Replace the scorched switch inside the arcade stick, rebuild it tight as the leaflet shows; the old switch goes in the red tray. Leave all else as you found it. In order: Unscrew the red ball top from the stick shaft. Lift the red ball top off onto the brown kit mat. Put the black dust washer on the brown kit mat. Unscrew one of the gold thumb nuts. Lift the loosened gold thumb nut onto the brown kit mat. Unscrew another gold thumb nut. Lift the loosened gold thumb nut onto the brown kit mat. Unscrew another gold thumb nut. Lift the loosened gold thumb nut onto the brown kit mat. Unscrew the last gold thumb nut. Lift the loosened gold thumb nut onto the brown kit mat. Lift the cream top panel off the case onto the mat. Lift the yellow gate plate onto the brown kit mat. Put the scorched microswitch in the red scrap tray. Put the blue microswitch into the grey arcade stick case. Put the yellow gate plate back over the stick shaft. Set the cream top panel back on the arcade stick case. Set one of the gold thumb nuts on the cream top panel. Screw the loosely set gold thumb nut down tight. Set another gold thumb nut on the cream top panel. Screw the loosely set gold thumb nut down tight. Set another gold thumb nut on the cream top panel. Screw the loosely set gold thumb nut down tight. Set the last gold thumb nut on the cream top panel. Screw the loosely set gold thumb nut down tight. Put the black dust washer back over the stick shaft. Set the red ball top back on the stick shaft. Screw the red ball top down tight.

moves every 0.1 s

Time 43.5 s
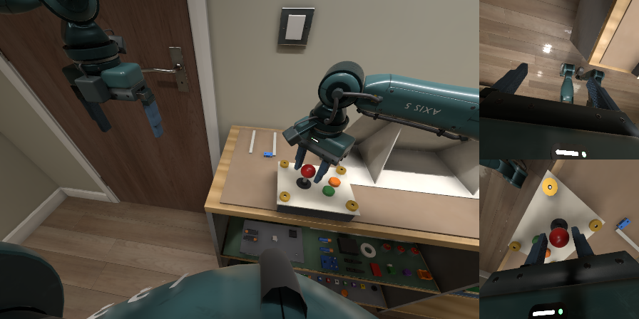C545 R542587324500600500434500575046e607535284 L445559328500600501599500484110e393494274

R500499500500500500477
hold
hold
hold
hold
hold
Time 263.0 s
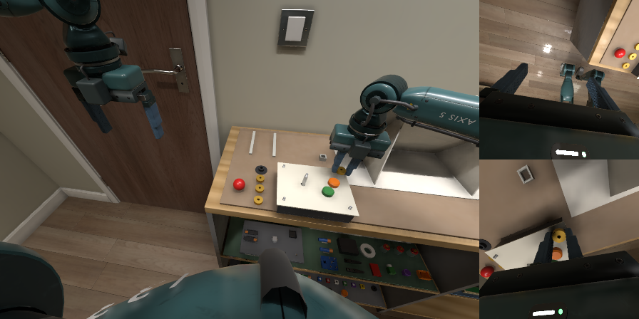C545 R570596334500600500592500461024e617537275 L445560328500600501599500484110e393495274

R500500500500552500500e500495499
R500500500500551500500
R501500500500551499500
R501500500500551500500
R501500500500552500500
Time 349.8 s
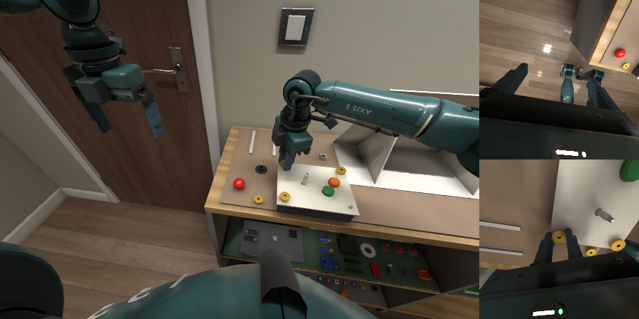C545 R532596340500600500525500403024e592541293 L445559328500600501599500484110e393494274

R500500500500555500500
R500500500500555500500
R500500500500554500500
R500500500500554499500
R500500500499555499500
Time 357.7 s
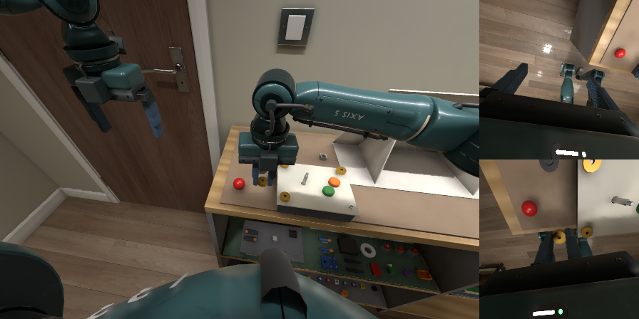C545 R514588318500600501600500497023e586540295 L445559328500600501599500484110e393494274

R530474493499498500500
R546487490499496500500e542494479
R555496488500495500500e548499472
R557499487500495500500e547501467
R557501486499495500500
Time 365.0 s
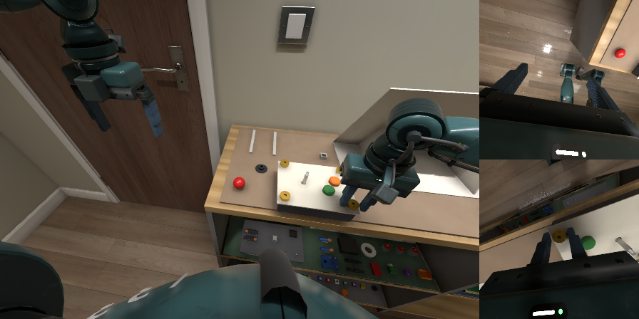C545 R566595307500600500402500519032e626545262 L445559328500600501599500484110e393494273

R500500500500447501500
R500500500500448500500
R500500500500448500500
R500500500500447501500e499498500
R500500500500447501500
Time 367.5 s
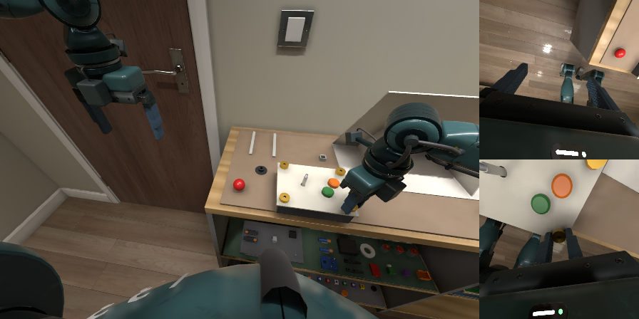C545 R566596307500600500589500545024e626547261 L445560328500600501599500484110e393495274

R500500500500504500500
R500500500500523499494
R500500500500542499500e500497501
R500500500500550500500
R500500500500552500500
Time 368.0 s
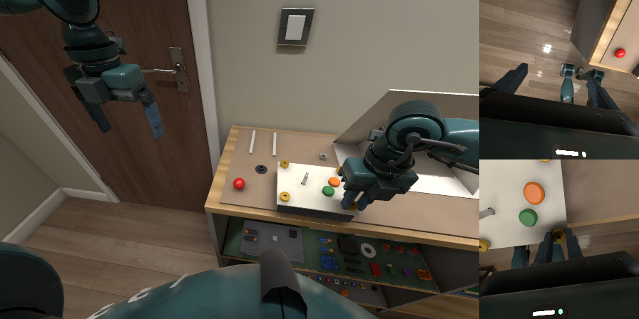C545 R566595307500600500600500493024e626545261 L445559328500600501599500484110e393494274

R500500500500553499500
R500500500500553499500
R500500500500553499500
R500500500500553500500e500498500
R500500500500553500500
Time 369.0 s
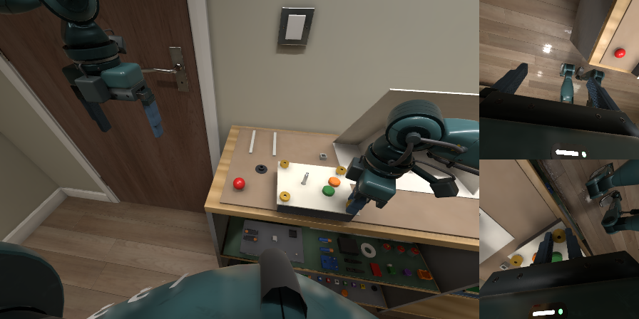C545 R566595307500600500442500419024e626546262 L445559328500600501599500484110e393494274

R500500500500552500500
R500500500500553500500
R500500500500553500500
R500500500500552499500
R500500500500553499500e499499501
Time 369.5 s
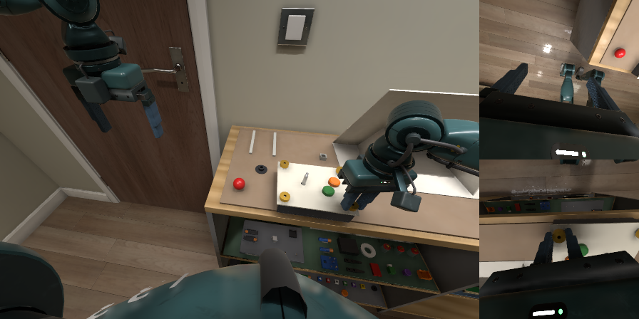C545 R566596307500600500400500505024e626547261 L445559328500600501599500484110e393495274

R500500500500553499500
R500500500500553499500
R500500500500553499500
R500500500500552500500e499499501
R500500500500552500500
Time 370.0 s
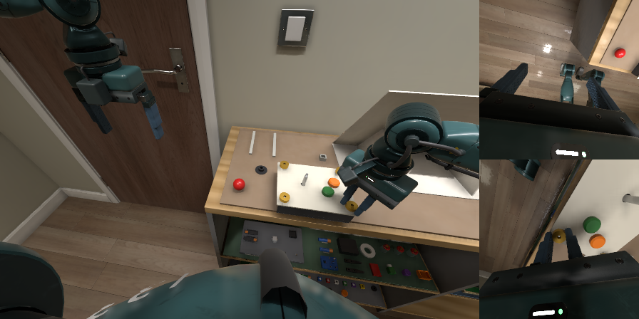C545 R566596307500600500442500582024e626547261 L445560328500600501599500484110e393495274

R500500500500553500500
R500500500499549500500
R500500500499530500500
R500500500500510500500
R500500500500502500500
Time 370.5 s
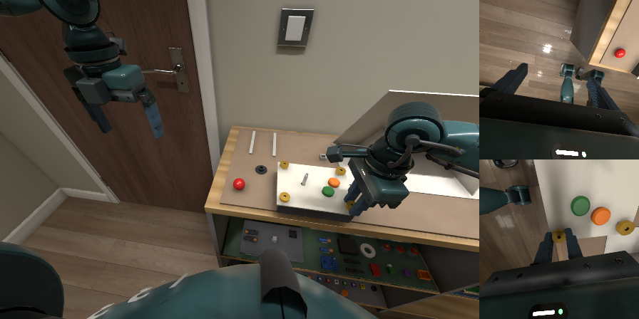C545 R566596307500600500506500600024e626548261 L445560328500600501599500484110e393495274

hold
hold
R500500500500500500515
R500500500500500500508
hold
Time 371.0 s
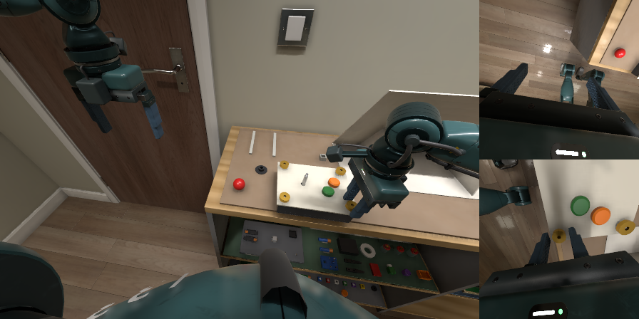C545 R566596307500600500507500600032e626548261 L445560328500600501599500484110e393495274

hold
R500500500500496500500
R500500500500477500500e501496500
R500500500500458500500
R500499500500449500500
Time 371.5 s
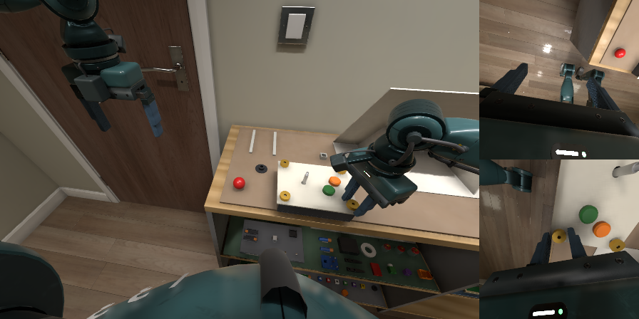C545 R566595307500600500464500593032e626546261 L445559328500600501599500484110e393494273

R500499500500447500500
R500500500500448500500
R500501500500448501500
R500501500500447501500e499498500
R500500500500447500500
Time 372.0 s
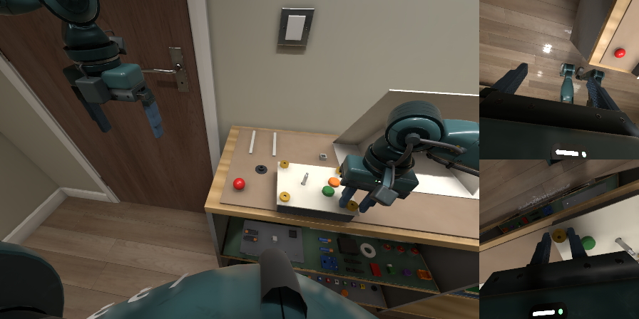C545 R566596307500600500404500529032e626547261 L445559328500600501599500484110e393494274

R500500500500448500500
R500500500500448500500
R500500500500447501500
R500500500500447501500
R500500500500447501500e500497500
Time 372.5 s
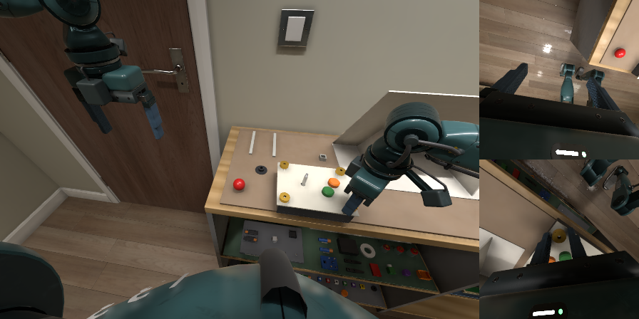C545 R566596307500600500431500427032e626547261 L445560328500600501599500484110e393495274

R500500500500447500500
R500500500501448500500
R500500500500448501500
R500500500500448501500
R500500500500447500500
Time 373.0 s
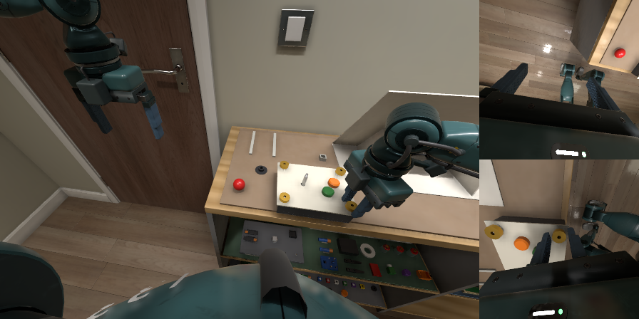C545 R566596307500600500515500401032e626547261 L445560328500600501599500484110e393495274

R500500500500447500500e500496501
R500500500500448500500
R500499500500448501500
R500499500500447501500
R500500500500447500500
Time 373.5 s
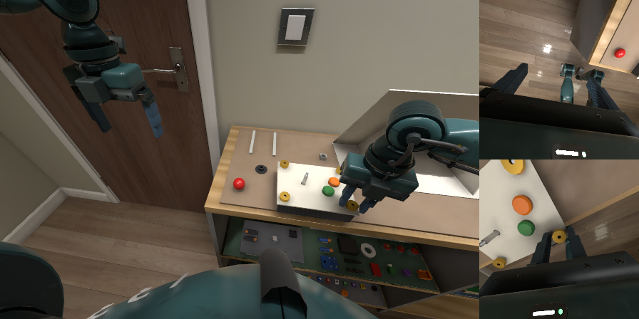C545 R565595307500600500592500460032e626545261 L445559328500600501599500484110e393494274

R500501500500447500500
R500500500500447500500e499497501
R500500500500452500500
R500500500500470500500
hold
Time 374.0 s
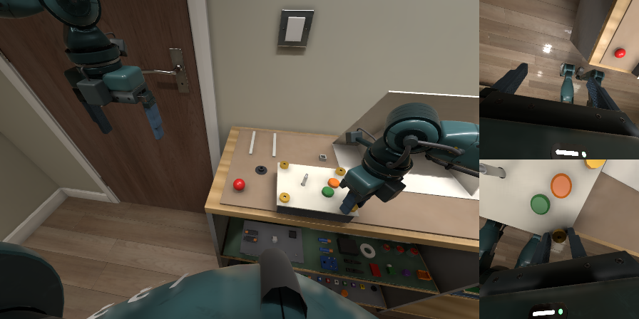C545 R566596307500600500590500544032e626546262 L445560328500600501599500484110e393495274

R500500500500498500500
R500500500500500500488
hold
hold
hold
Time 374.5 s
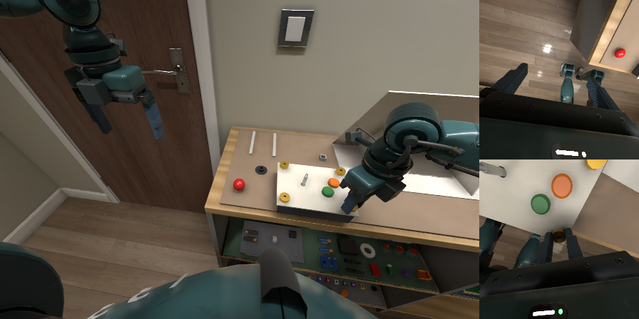C545 R566596307500600500590500545024e626546262 L445560328500600501599500484110e393495274

R500500500500504500500
R500500500500522500494
R500500500500542500500
R500500500500551500500
R500500500500553500500
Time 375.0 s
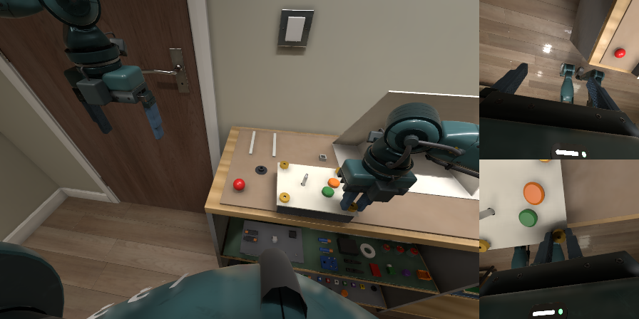C545 R566596307500600500600500493024e626546261 L445560328500600501599500484110e393495274

R500500500500553500500e499498501
R500500500500552499500
R500500500500552499500
R500500500500553500500
R500500500500553500500
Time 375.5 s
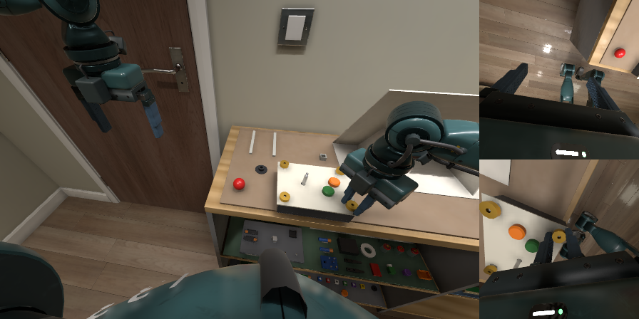C545 R566596307500600500538500408024e626546261 L445559328500600501599500484110e393494274

R500500500500553500500e500498500
R500500500500553500500
R500500500500552500500
R500500500499552499500
R500500500499553499500
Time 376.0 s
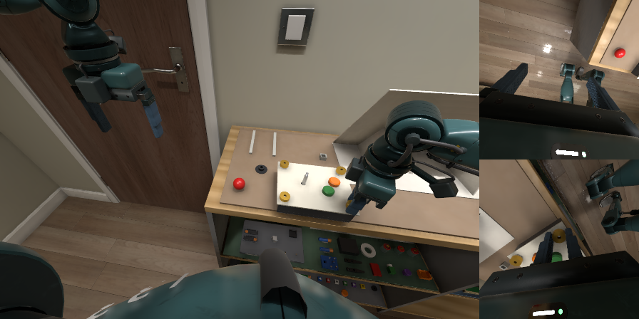C545 R566596307500600500442500418024e626546262 L445559328500600501599500484110e393494274

R500500500500553500500
R500500500500553500500e501497499
R500500500500553500500
R500500500500553499500
R500500500500553499500
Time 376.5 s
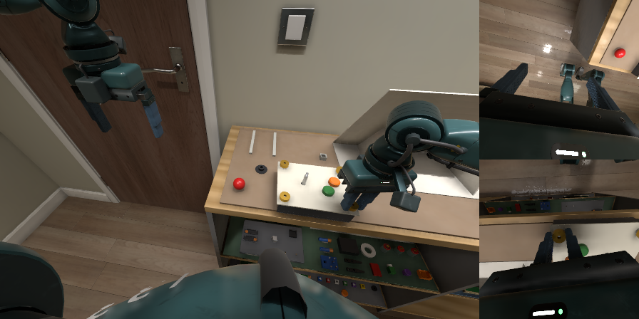C545 R566596306500600500400500506024e626546261 L445559328500600501599500484110e393494274

R500500500500552500500
R500500500500552500500
R500500500500553499500
R500500500500553499500e501498500
R500500500500552500500
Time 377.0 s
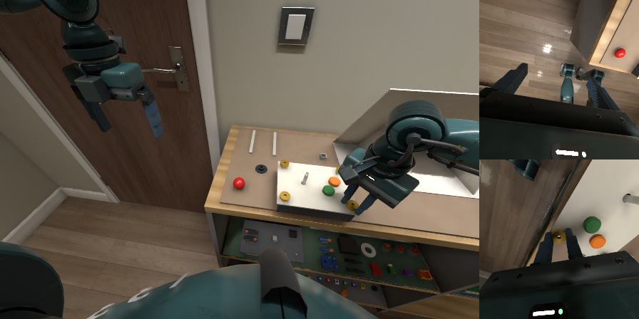C545 R566595307500600500451500587024e626546261 L445559328500600501599500484110e393494274

R500500500499553500500
R500500500499549500500
R500500500500530499500
hold
R500500500500502500500
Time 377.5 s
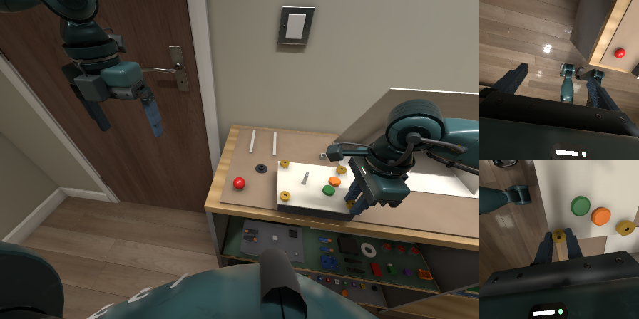C545 R566595307500600500506500600024e626546262 L445559328500600501599500484110e393494273

hold
hold
R500500500500499500515
R500500500500499500508
hold
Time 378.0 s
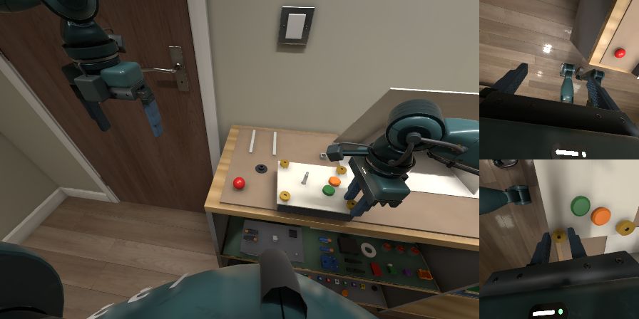C545 R566595307500600500506500600032e626546262 L445559328500600501599500484110e393494273

hold
R500500500500497500500
R500500500500478500500
R500500500500458500500
R500500500500449500500e500497500
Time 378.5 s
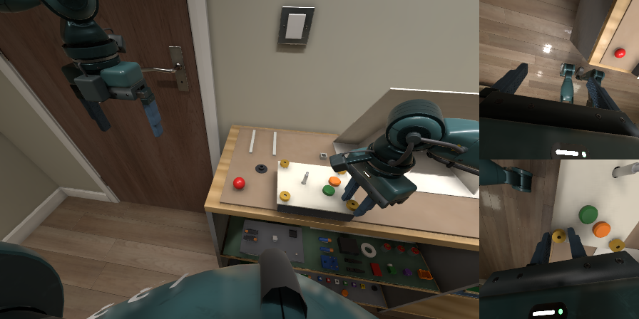C545 R566595307500600500464500593032e626547262 L445559328500600501599500484110e393494273

R500500500500447501500
R500500500500447501500
R500500500500448500500
R500500500500448500500
R500500500500447500500
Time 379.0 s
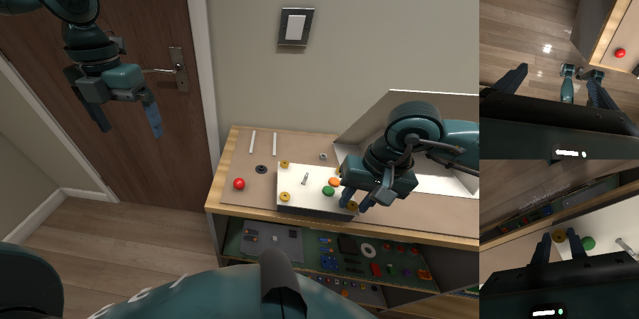C545 R566596306500600500402500519032e626547262 L445559328500600501599500484110e393494274

R500500500500447500500e501495500
R500500500500447501500
R500500500500448501500
R500500500500448500500
R500500500500447500500
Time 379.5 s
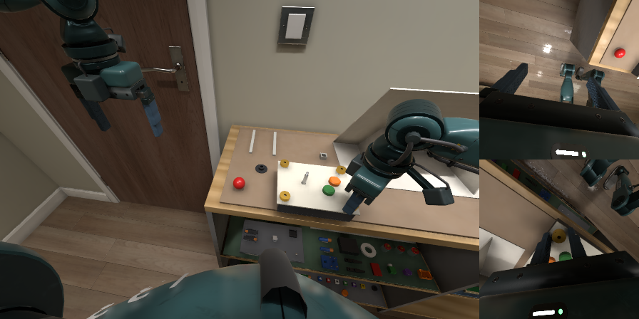C545 R566595307500600500431500427032e626545262 L445559328500600501599500484110e393494273

R500500500500447501500
R500500500500448501500
R500500500500447501500e501497499
R500500500500447500500
R500500500500448500500
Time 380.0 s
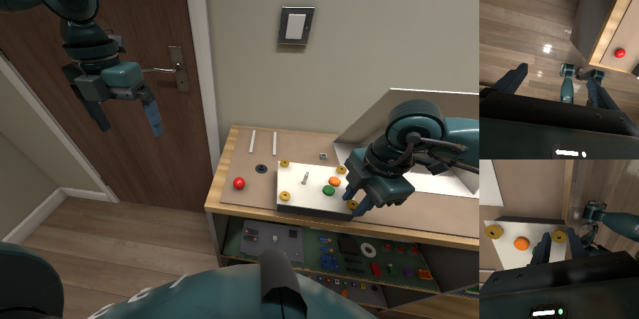C545 R566595307500600500515500401032e626545262 L445559328500600501599500484110e393494274

R500500500500447500500
R500500500500447501500
R500500500500448501500e501496499
R500500500500448500500
R500500500500447500500
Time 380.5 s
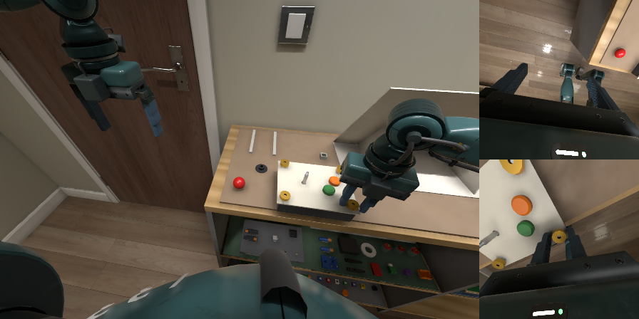C545 R566595307500600500591500460032e626544262 L445558328500600501599500484110e393494273

R500500500500447501500
R500500500500447500500
R500500500500451500500
R500500500500470500500
R500500500500490500500
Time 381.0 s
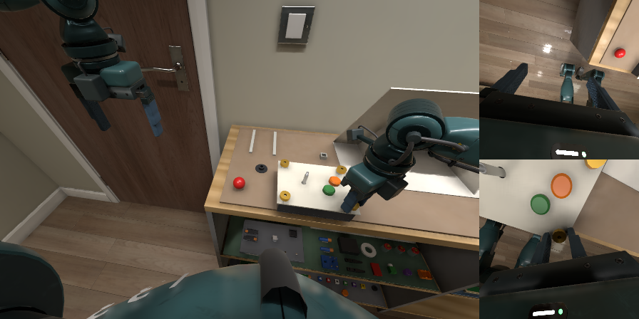C545 R566595307500600500589500545032e626545262 L445558328500600501599500484110e393494273

R500500500
R500500500500500500482
hold
hold
hold
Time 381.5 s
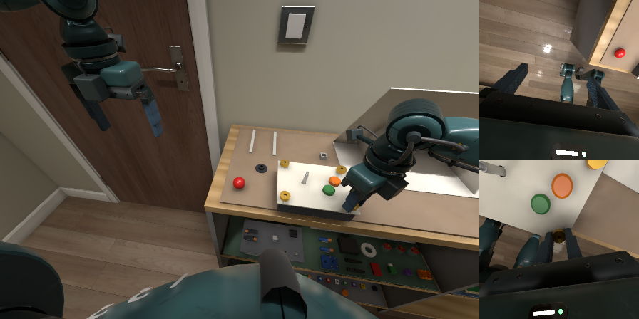C545 R566595307500600500589500545022e626545262 L445558328500600501599500484110e393494273

hold
hold
R500500500500524500500
R500500500500547500500e501496499
R500500500500554500500
R500500500500554500500
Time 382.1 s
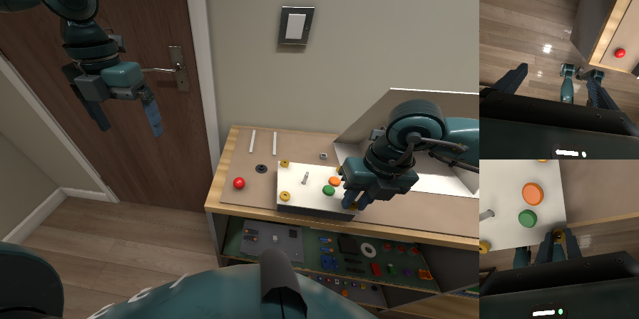C545 R566595307500600500598500480022e626544261 L445559328500600501599500484110e393494273

R500500500500554500500
R500500500500554499500
R500500500500555499500
R500500500500555500500
R500500500500554500500
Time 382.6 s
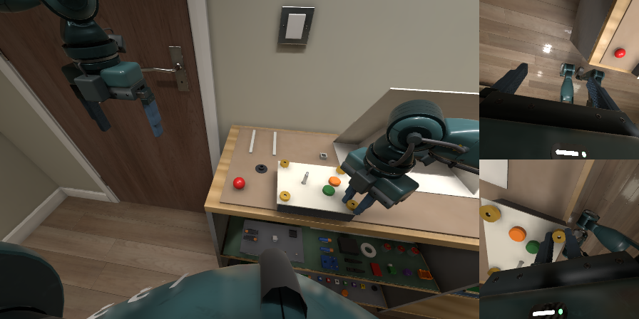C545 R566595307500600500533500405022e626545261 L445559328500600501599500484110e393494273

R500500500499554500500e499498501
R500500500499555500500
R500500500499555499500
R500500500499554499500
R500500500500554500500
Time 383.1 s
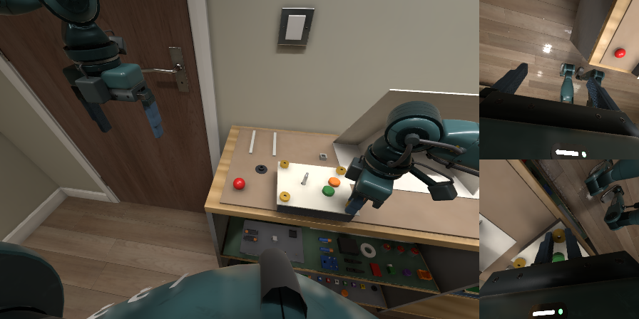C545 R566596307500600500435500424022e626546261 L445559328500600501599500484110e393494274

R500500500500555500500
R500500500500553499500e501497500
R500500500500543499500
R500500500500533499500
R500500500500528499500
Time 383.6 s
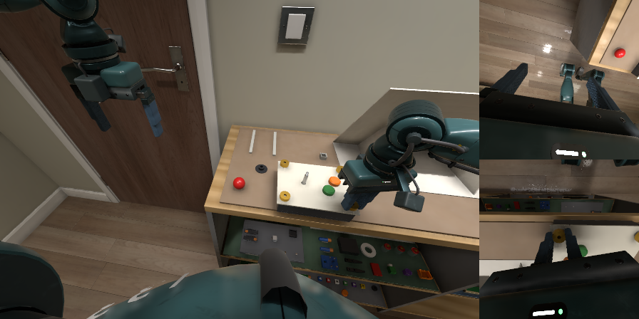C545 R566595307500600500400500496022e626545261 L445559328500600501599500484110e393494273

R500500500500527500500
R500500500500527500500
R500500500500526499500
R500500500500520499500
R500500500500493500500
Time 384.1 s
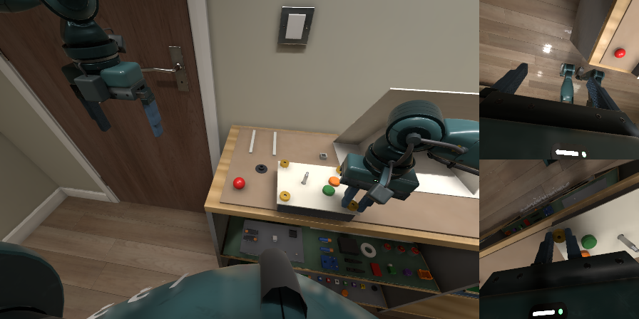C545 R566595307500600500406500534022e626546261 L445559328500600501599500484110e393494273

hold
hold
hold
hold
R500500500500506500500
R500500500500513500500
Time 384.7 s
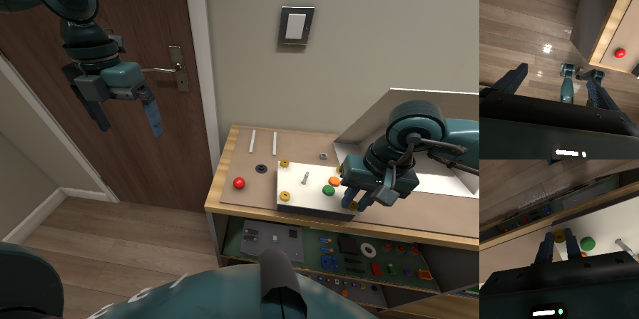C545 R566595307500600500404500528022e626546261 L445559328500600501599500484110e393494273

R500500500500511500500
R500500500500505500515
R500500500500502500510
hold
hold
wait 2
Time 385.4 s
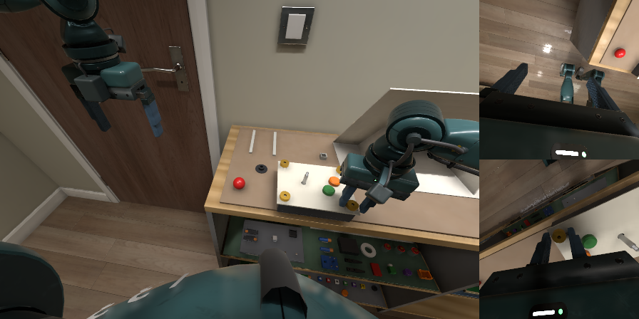C545 R566595307500600500407500537032e626546261 L445559328500600501599500484110e393494273

R500487500
R499473501500498500500
R494467506500487500500
R487469512500474500503
R481481517500461500500
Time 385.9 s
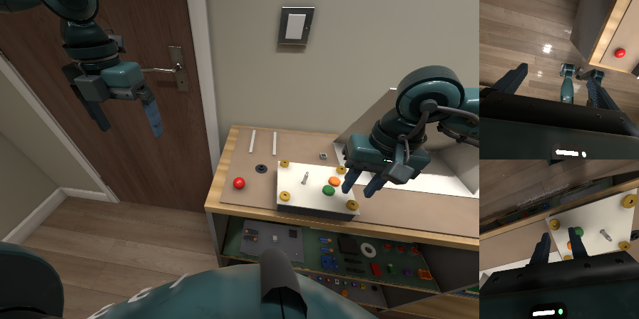C545 R563582309500600501402500518035e623542266 L445559328500600501599500484110e393494274

R476494521500452500495e481495527
R475500522500448501500
R475501522500447501500
R474501522501448500500
R474501523501448500500
